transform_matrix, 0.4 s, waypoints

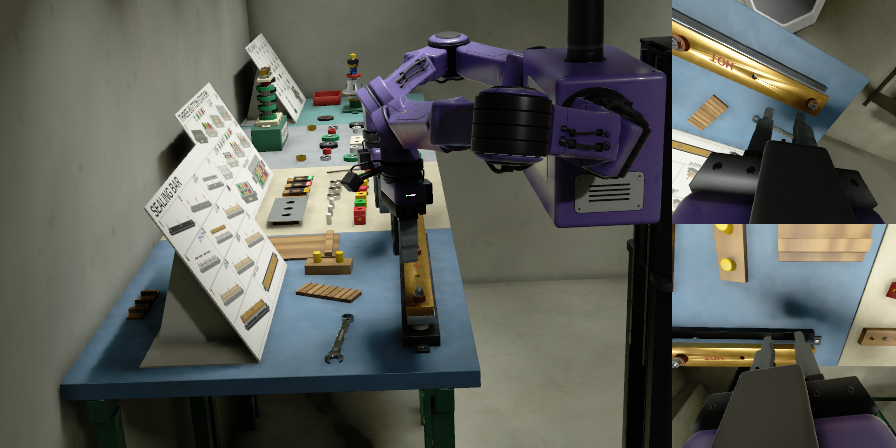R 400 -186 108, -1 -1 -100, 19 -98 0, 30. L 370 166 135, 0 1 -100, -24 97 1, 30. Base. Camera 400 1592 655, 5 -95 -31, -100 -3 -6
right matrix: 0.981 0.193 -0.007 0.400 0.193 -0.981 -0.006 -0.186 -0.008 0.005 -1.000 0.108; gripper: 0.030
left matrix: -0.971 -0.240 0.000 0.370 -0.240 0.971 0.007 0.166 -0.002 0.006 -1.000 0.135; gripper: 0.030
base: 0.000 0.000 0.000

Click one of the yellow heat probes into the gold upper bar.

right matrix: 0.980 -0.199 0.002 0.474 -0.199 -0.980 0.000 -0.146 0.002 -0.001 -1.000 0.090
left matrix: -1.000 0.013 -0.003 0.389 0.013 1.000 0.005 0.120 0.003 0.005 -1.000 0.147
